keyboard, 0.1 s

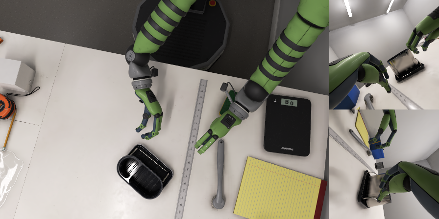R -66 921 106, -33 63 -71, 69 -36 -63, 19, tips 15 24 147, 23 58 144, 6 58 144. L 137 923 62, -40 79 -47, 52 61 59, 20, tips 15 -24 147, 23 -58 144, 6 -58 144. Camera 1029, 1 98 19, 100 -1 0

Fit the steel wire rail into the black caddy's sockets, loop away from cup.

R> f6 s2 q2 j4
